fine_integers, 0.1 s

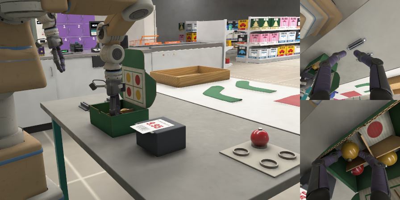R 356 -114 48, 0 -1 -100, 72 70 -1, 40, tips 0 -29 146, 0 28 147. L 350 281 201, 14 -11 -98, 65 76 0, 18, tips 0 17 146, 0 -17 147. Base. Camera -194 -915 358, 65 72 -24, 74 -67 -3
35638,-11363,4796,12216,28940,-102,3994,0,-2850,14592,0,2803,14669,34980,28141,20072,10221,27932,-867,1788,0,1747,14589,0,-1702,14657,0,0,0

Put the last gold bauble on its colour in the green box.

35656,-11371,4772,12213,28940,-81,3822,0,-2902,14592,0,2859,14672,34984,28144,20071,10225,27936,-847,1768,0,1768,14586,0,-1735,14653,-3,5,5
